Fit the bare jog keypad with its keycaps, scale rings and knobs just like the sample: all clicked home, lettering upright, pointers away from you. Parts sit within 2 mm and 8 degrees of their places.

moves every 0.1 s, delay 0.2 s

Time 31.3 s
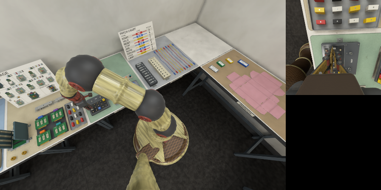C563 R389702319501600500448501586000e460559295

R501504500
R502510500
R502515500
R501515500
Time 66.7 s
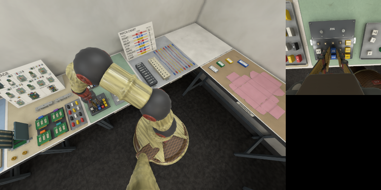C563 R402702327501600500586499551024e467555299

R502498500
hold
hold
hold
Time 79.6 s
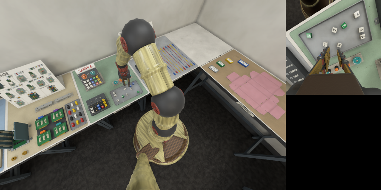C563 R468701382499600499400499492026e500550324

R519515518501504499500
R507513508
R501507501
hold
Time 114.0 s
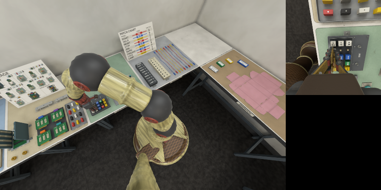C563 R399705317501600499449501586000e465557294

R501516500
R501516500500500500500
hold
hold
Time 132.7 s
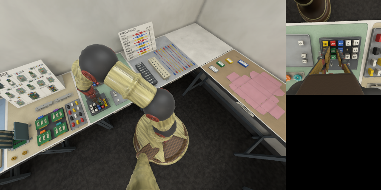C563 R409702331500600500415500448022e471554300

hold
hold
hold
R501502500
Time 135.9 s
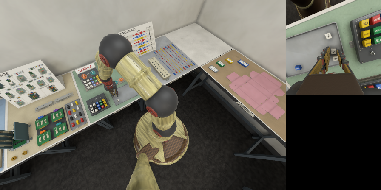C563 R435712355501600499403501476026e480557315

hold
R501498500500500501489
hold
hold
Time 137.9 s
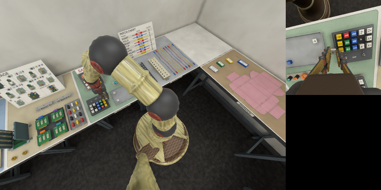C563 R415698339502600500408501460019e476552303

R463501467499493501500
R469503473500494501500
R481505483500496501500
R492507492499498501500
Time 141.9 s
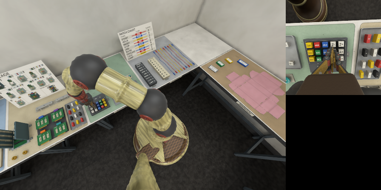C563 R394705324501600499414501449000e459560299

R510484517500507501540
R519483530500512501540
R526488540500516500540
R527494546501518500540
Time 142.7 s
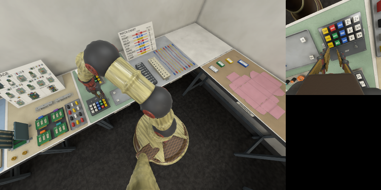C563 R410700351500600499401500484036e472556310

R527499549501519500500
R526498549501519499500
R526500549501518499500
R525502548501518500500
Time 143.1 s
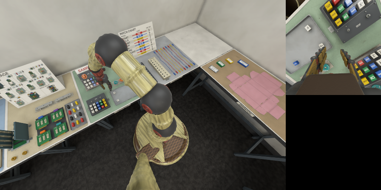C563 R421700372500600499401500513053e477558321

R523505542501517500500
R519509534501514499500
R512512520501509499500
R505511508501505500500
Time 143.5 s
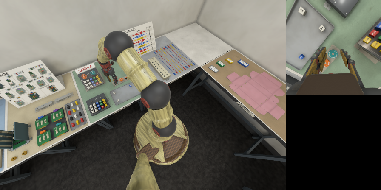C563 R430703390500600499407501537053e480563330

R502506501
hold
hold
hold
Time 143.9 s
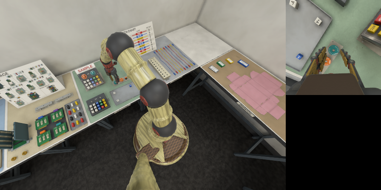C563 R431706392500600499409501541053e480565332

R501506500
R500512501
R501512501
R501507500500500500488
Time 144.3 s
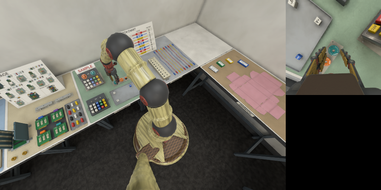C563 R431709393501600499409501541053e479567334

R502502500
hold
R501498500
hold
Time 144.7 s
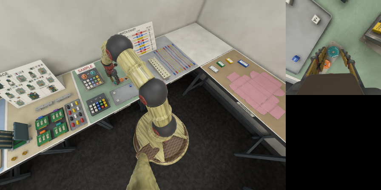C563 R431712393501600499409501541051e479569334

hold
hold
R501498500500500500495
hold
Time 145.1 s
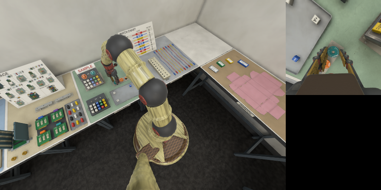C563 R431711393501600499409501541044e479569334

R501492499500499501500
R501485498500497501500
R496475490500494500500
R489471480500489499500
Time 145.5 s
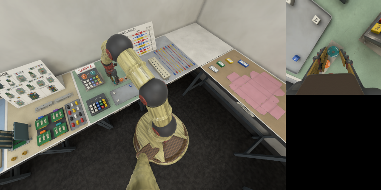C563 R431709392500600500408500539044e480567333

R479474467500486500500
R472483456500484500500
R469492451499483500500
R469497451499483500500
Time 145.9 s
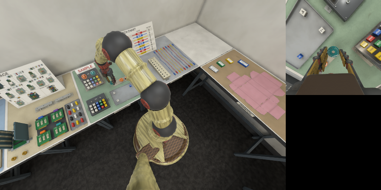C563 R422699380500600500402500520044e478560323

R469500452499483500500
R470500453499483501500
R473501457499485501500
R478504463499488501500
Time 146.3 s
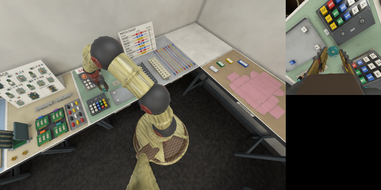C563 R409699359501600500400501494044e471558313

R486508477499492501500
R494509490499495501500
R500505498
hold
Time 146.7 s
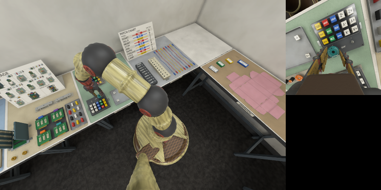C563 R402702348501600500402501481044e467560310

hold
hold
R501501499
R501504499501501500500
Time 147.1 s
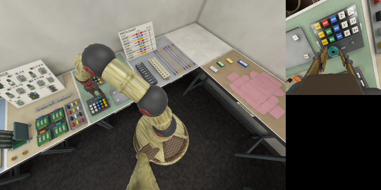C563 R401703348500600499402500480044e467560309

R501507500
R501509500
R502508500
R502505500500500500510
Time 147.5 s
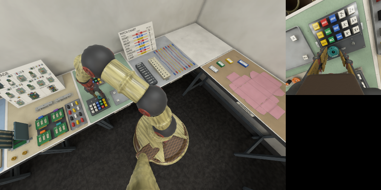C563 R401706348501600500402501481044e465562310

R501501499500500500506
hold
hold
hold
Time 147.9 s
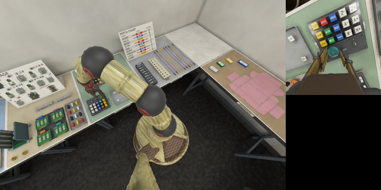C563 R401708348501600500402501481044e465563310

hold
hold
hold
R502492501500502500500
R503487502500505500503
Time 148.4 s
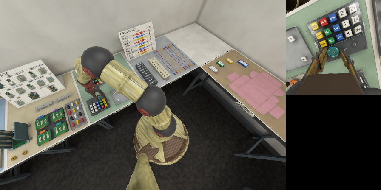C563 R401708348501600500402501481050e464563310

R509482509500513501500
R516482517500523500500
R523486526500531500500
R527492531500535500500
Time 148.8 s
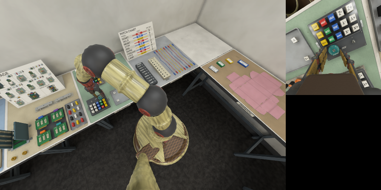C563 R404703351500600500400500496050e469559311

R528495533500537500500
R528496534500537500500
R529498533500537500500
R529498533500537499500
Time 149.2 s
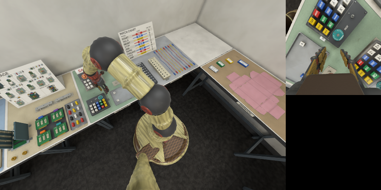C563 R414700364500600499412500547053e475558317

R529498533501537499500
R528498534501536499500
R529499533500536500500
R529499533500537500500
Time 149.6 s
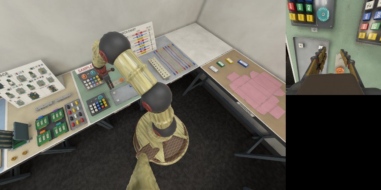C563 R426700378500600499451501587053e480559324

R529500533501537500500
R528502532501536499500
R525506528501533499500
R520509523501528500500
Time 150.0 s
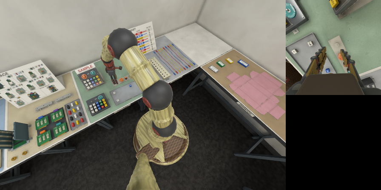C563 R438701393500600499504501600053e486561332

R512511514501518500500
R505510505500509500500
R501505500
R501500498501501500500
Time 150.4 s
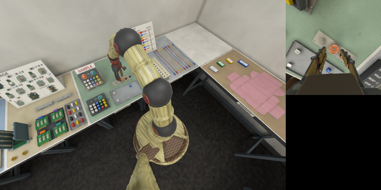C563 R445705401500600499539501592053e487565337

hold
hold
R500506500
R500512500
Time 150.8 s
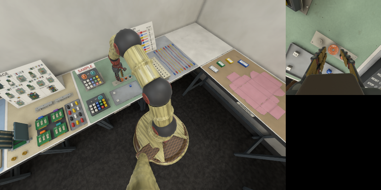C563 R445706401500600500541500591053e487565337

R501512500
R501506500500500500500
R501502499
R501500498
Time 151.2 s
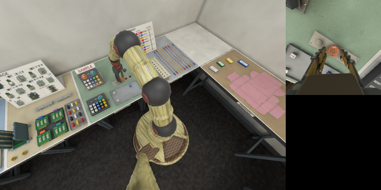C563 R445711401500600500541500591053e486568338

R501499499
R501499499500500500488
R501498500
hold
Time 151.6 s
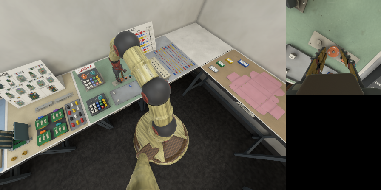C563 R445712401501600499541500591053e486568339

hold
hold
hold
hold
R501499499500500500495
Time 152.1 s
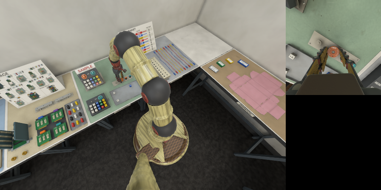C563 R445711401501600499541500591045e486568339

R501498499
R501493499
R500485498
R494475492500503500500
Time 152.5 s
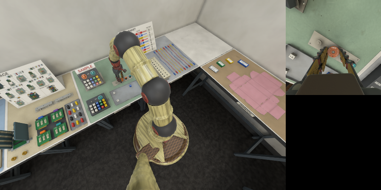C563 R445711401501600499541500591044e486567338

R486470484500505500500
R475474473500506500500
R466483463500507500500
R461492459500507500500
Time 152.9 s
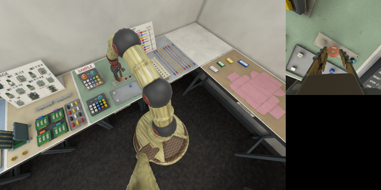C563 R440701396500600500545500589044e485561331

R461496458499507500500
R463499459499507501500
R463498459499507501500
R463498459499507501500
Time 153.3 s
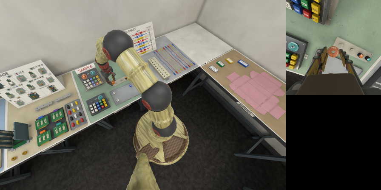C563 R424698379501600500555499584044e478559322

R462498459500508501500
R462499459499508501500
R462499459499507501500
R463499459499507501500
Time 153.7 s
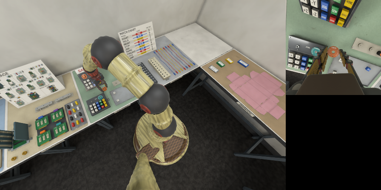C563 R407698361501600500564499577044e469560314

R464499460500507501500
R467502464500506501500
R472505469499505501500
R483507481499504501500
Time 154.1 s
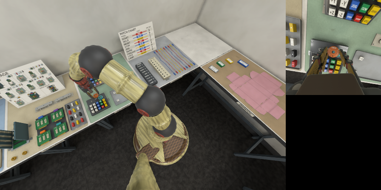C563 R391699344501600500572499570044e461563306

R494508492
R500504499
R502500500
hold
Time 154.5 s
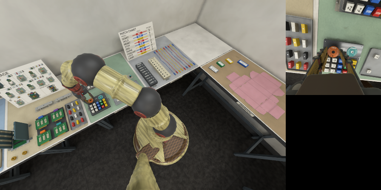C563 R384703337501600500575500566044e458565304

hold
R501501501500501500500
R501504502
R501507501
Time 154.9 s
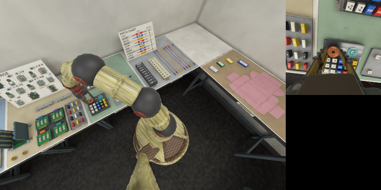C563 R384703337500600500575500566044e457566304

R501508500
R501507500
R501504500500500500510
R502501500500500500506
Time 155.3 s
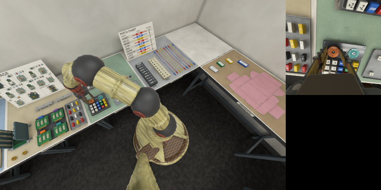C563 R384707337501600499576500565044e456568305

hold
hold
hold
hold
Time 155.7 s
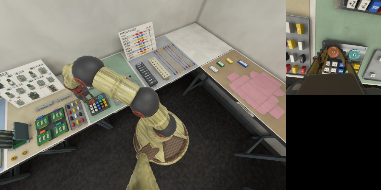C563 R384708338501600499576500565045e456568305

hold
hold
R502492500500499500500
R504485502500496500480
R514480512500490500500
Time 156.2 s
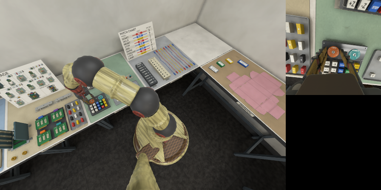C563 R384708338501600499576500566050e456568305

R527481523500483500500
R538486533500477501500
R544492539500474500500
R547497541500473499500
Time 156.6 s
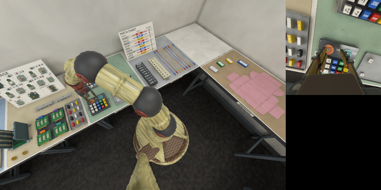C563 R391701345500600499561500579044e464562309

R547499541500473499500
R546499541501472500500
R546498541501472500500
R547498541501473499500
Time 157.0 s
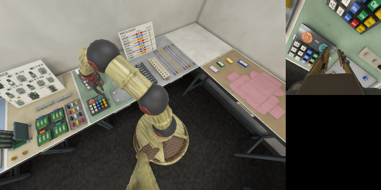C563 R411700362500600499525501597030e474559317

R548499541501473499500
R547499542501472499500
R547499542501472499500
R546499541501473499500
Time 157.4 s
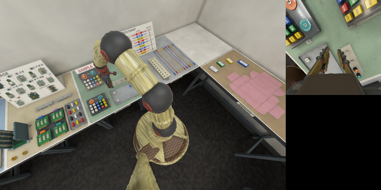C563 R430700380500600499484501599030e483558325

R547499541500473500500
R547499541500473500500
R546501541501473499500
R541504537501475499500
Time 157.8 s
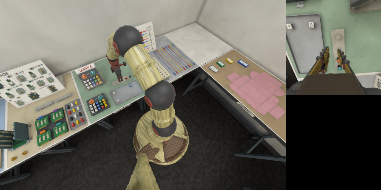C563 R450700398500600499446501584030e493559334

R534509530501479499500
R520511518501486500500
R508511506501493500500
R501506501501497499500
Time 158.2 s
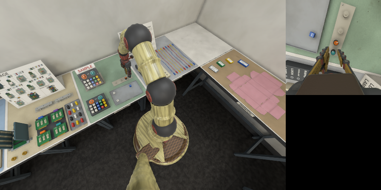C563 R466703412500600499421501561030e498564342

hold
hold
hold
hold
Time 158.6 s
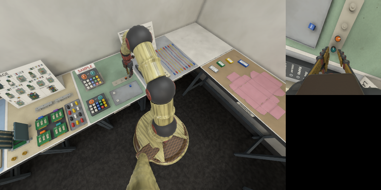C563 R467706413501600499418501557030e498565343

R501499499
R500499498
R500499498
hold
hold
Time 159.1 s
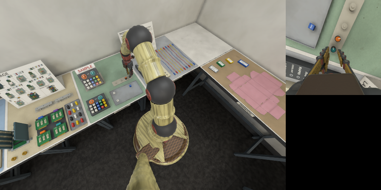C563 R467706413501600499418501557030e498565343

R500504498500499500500
R500509497500498500500
R500511498
R500509499501499500487
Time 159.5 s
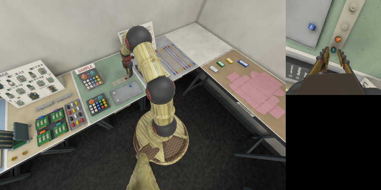C563 R467708413501600499417501556030e497566344

R501505499
hold
hold
hold
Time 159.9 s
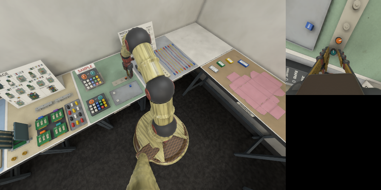C563 R467711413501600500417501555030e497568344

hold
hold
hold
R500498499500500500494
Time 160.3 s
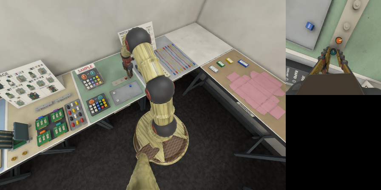C563 R467711413501600500417501555022e497568344

R500492499
R499485498500502501500
R494474492500511501500
R486468484500521500500
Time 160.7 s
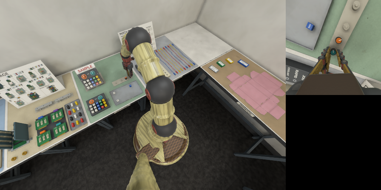C563 R467709412500600500417500556022e498566343

R474472473500528499500
R463482463499532500500
R458491458499534500500
R458496458500535500500
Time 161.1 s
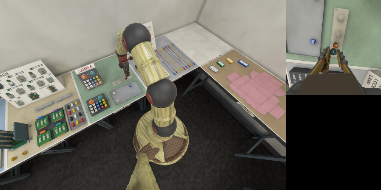C563 R456698402501600500445500584022e494558334

R459499458500535501500
R459498458499535501500
R460499457499535501500
R460499458499535501500
